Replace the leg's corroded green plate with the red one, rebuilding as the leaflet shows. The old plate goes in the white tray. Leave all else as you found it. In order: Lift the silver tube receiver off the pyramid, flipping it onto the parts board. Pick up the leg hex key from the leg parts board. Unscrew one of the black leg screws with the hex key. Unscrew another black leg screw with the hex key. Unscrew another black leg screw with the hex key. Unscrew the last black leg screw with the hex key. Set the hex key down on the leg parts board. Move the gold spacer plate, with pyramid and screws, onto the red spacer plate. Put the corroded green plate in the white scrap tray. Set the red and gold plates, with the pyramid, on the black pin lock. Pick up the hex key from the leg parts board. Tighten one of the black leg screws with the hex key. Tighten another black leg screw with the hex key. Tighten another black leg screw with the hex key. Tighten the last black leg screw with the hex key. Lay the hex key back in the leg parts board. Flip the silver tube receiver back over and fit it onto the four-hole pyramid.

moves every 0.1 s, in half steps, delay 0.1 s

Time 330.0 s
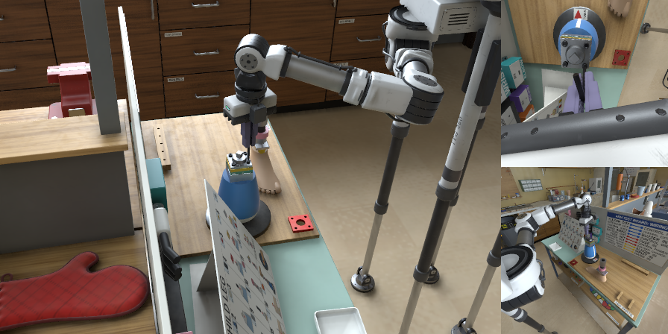C539 R506708525500600502598500518004e594667513

R500500500500626502500e498514498
R500500500498626502500e500490502
R500500500498626502500e502486502
R502502500500620502500
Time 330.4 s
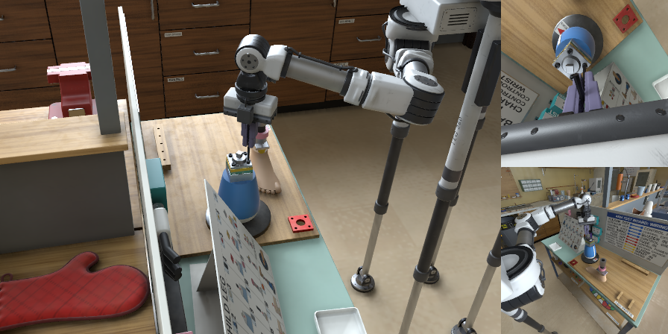C539 R506708525499600501584501445004e595667513

R500506498500586500500e498514498
R500508498500548500500
R500510500500518500500
R500512500
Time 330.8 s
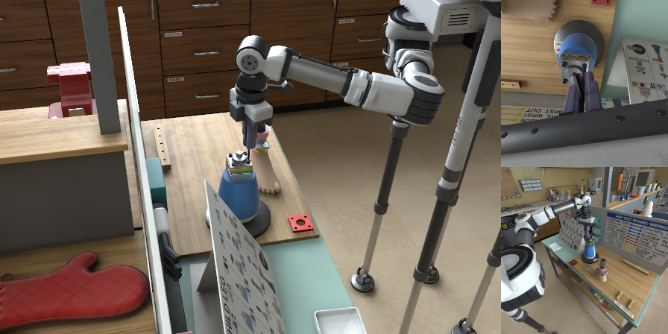C539 R506709525499600502544502410004e595670513

hold
R500504500500500500500
hold
hold
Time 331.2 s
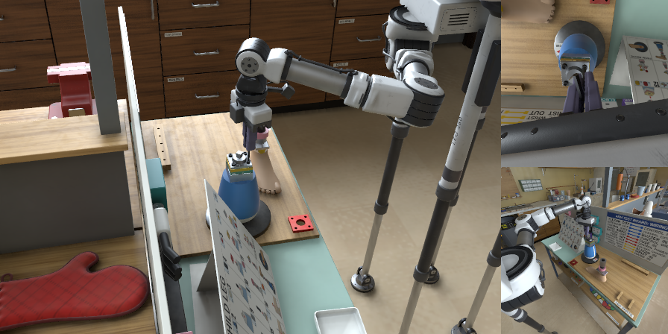C539 R506710525499600501544502410004e595670513

R500504500500450498500e504492501
R500504500500402498500
R500504500500374498500e505478503
R500504500500370498500
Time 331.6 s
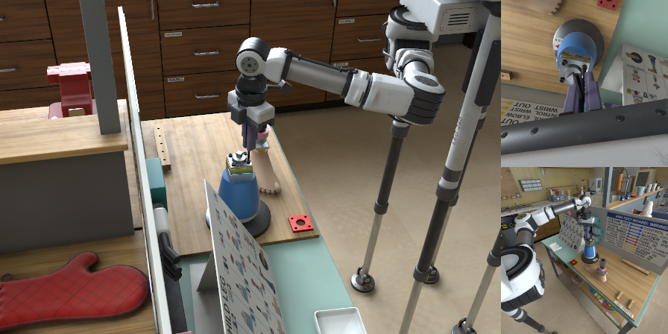C539 R506710525499600501583501444004e595668513

R500504500502370498500e505474505
R500504500502370498500
R500504500500370498500e503472507
R498504500500370498500
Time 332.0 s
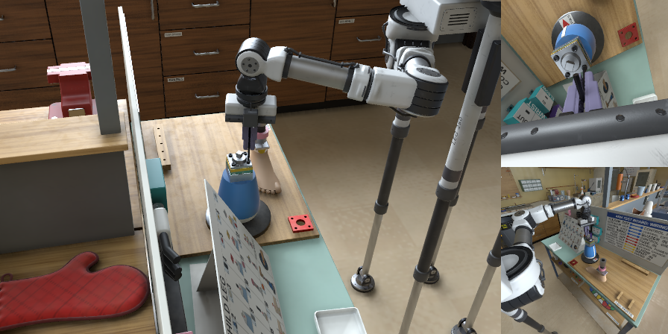C539 R506710525499600502598501518004e596663514

R498502500500370498500e500470508
R500502498500370498500e502468509
R500502498500370498500e504464511
R500502498500372498500
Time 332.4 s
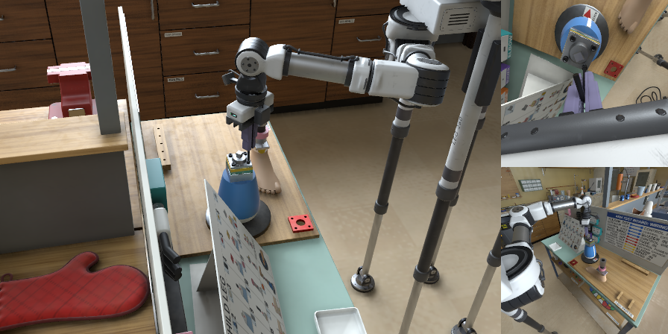C539 R506710525499600501537499593004e596657516

R500502498500372498500e500496502
R500502498500372498500
R500502498502372498500e501510496
R500502498500372500500
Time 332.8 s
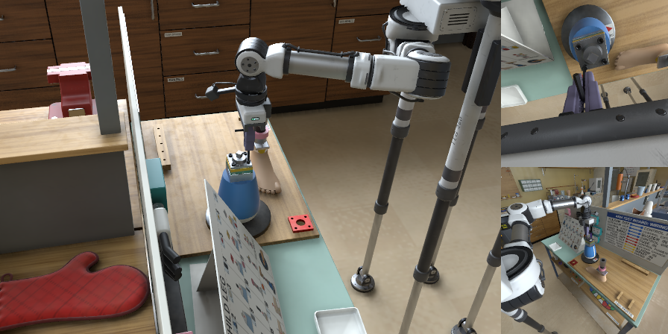C539 R506710525499600502452498588004e596656516

R500502498500372498500
R500502500500372498500e500506498
R500502500500372498500
R500502500500372500500e500506498
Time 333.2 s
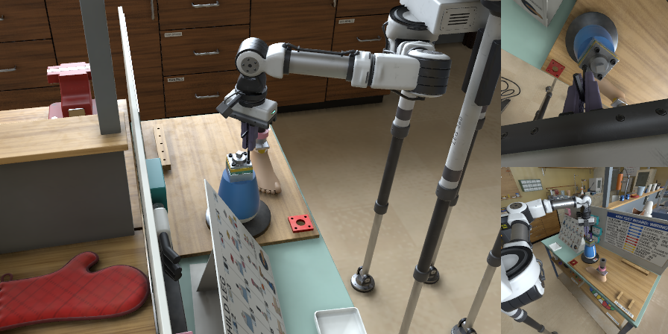C539 R506710525500600501402499519004e596657516

R500502500500372500500
R500502500502372500500
R500502500502372498500
R500502500502380498500
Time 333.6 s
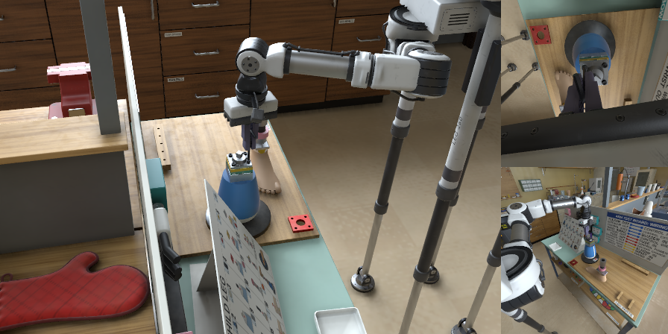C539 R506710525499600502416500445004e597654517

R500492500500420500500e502476509
R500484500500474500500e503482507
R500484500500542500500
R500494500498594502500e498522491
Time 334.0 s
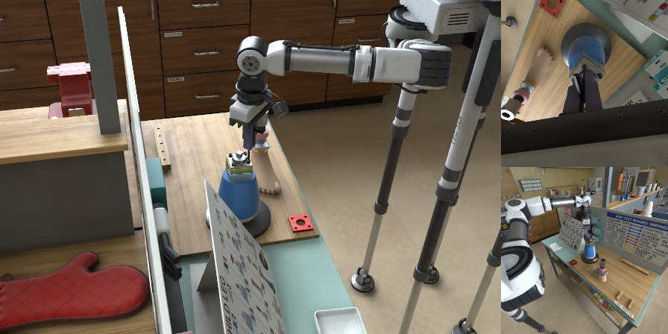C539 R506708525499600502440501420004e597652518

R498500500498622502500
R498500500498626502500e496532489
R500500500500626500500
R500500500500626500500e495526493
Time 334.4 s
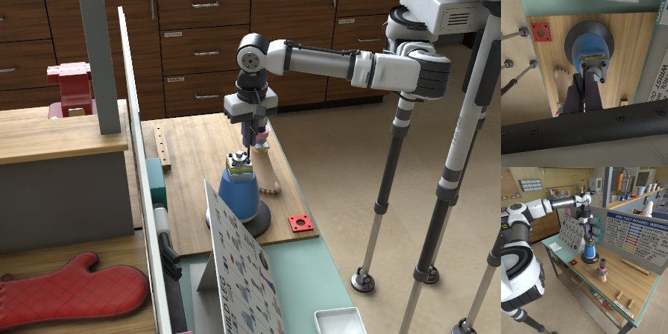C539 R506708525499600501402499481004e596659515

R500500500500626500500e497512497
R500500500498626500500e498510498
R500500502498626502500e497516495
R498502502500626502500
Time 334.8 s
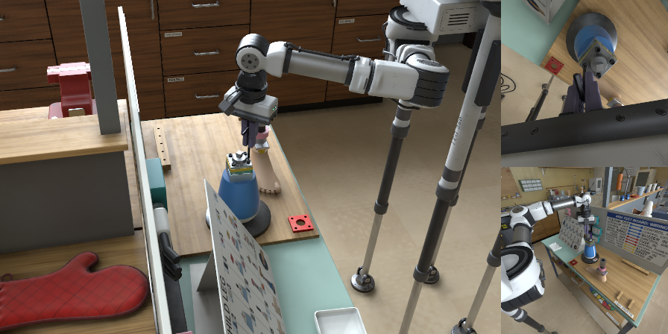C539 R506708525500600502422499563004e596662514

R498500500500626500500e495524495
R500502500498626500500
R500500502498626502500e495520497
R502500502500626502500
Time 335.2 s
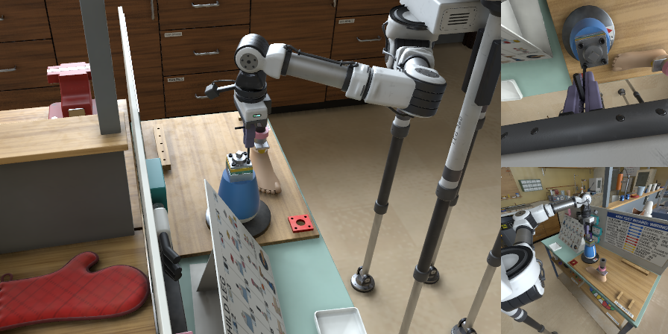C539 R506708525500600501509499600004e594667513

R500498500500626502500e498514498
R500500500498626500500e502488502
R500500500498626502500e502486502
R502500500500626502500
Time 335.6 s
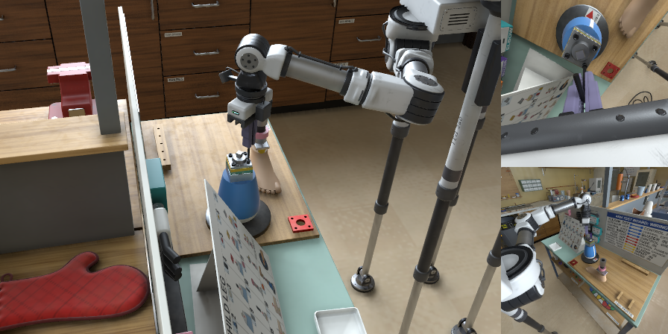C539 R506708525500600501582500558004e594667513

R502502500500626502500e498512498
R500502500500626500500e502488502
R500498500498626502500e502486502
R502498498500626502500
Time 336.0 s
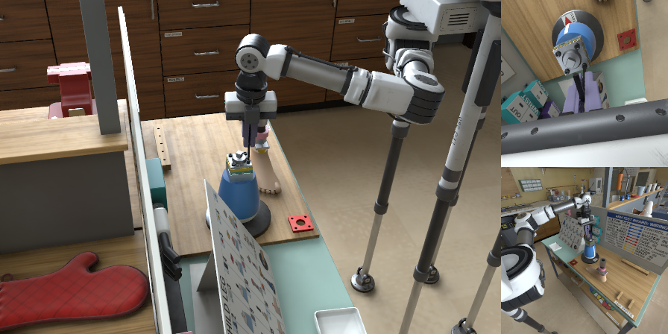C539 R506708525500600502599500486004e594667513

R500502498500626502500e497516497
R500506500500620500500e500490502
R500504500498586500500
R502504500500548500500
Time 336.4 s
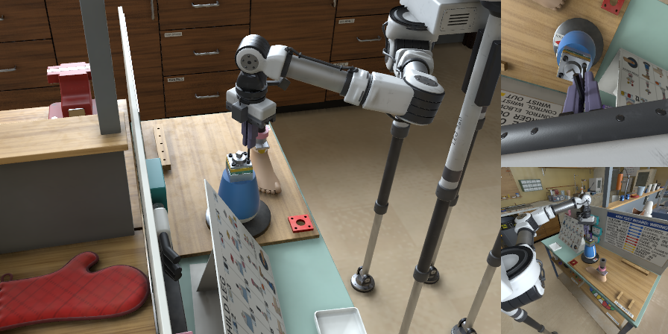C539 R506708525500600501552501414004e595667513

R500510500500518502500e502504498
R500512500
R500508500500500500500
hold
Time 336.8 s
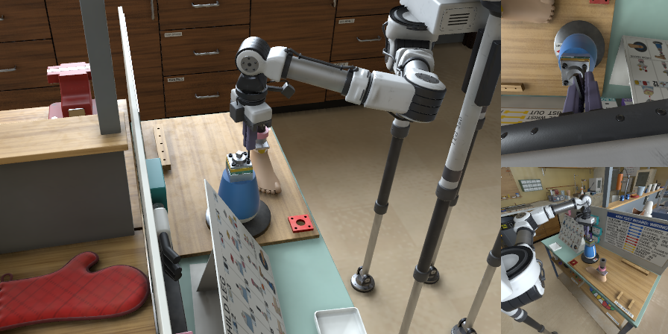C539 R506710525499600501544502410004e595668513

hold
R500504500500452500500
R500504500500404498500e503484503
R500504500500376498500
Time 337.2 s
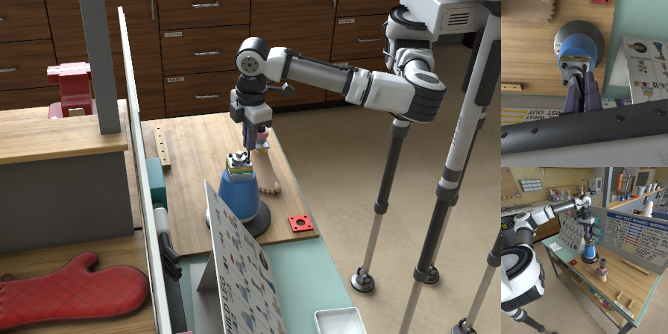C539 R506710525499600501569502427004e595667513

R498504500500372498500e501474506
R498504500500372498500e505472507
R500504500500372498500
R500504500500372500500e505472507
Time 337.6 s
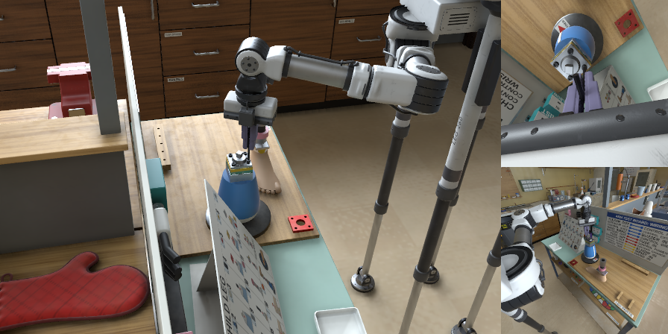C539 R506710525500600502600501495004e596662515

R500502498500372500500
R498502498502372498500e502466511
R498502498502372498500
R500502498500374498500e500494502
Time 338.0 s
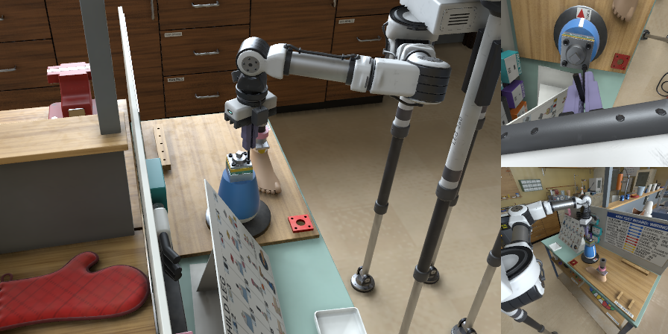C539 R506710525499600502559499580004e597656516

R500502498498374498500
R500502498500374498500e498508498
R500502498500374498500
R500502498500374498500
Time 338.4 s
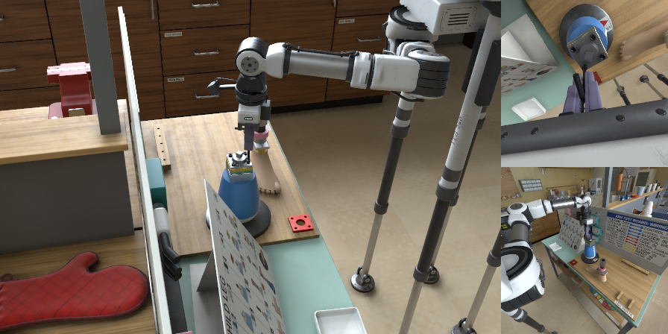C539 R506710525499600502477498597004e596656516

R500504498500374498500e500504498
R500504500500374498500
R500504500500374500500
R500504500502374500500e502504498
